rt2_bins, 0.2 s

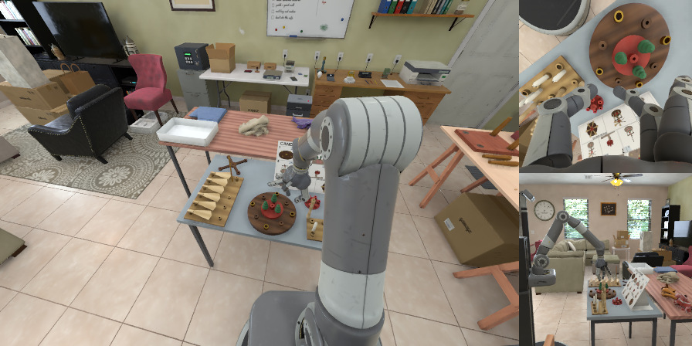R 560 16 193, 4 3 -100, 70 72 5, 27, tips 0 -26 176, 30 117 164, 0 24 178, -30 120 161. Base. Head 1 44. Camera 21 158 862, 71 1 -70, 2 -100 0

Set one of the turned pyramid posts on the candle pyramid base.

0 127 96 143 129 129 127 208 128 128 128 128 130 127 128 129 128 128 129 127 128 128 128 128 128
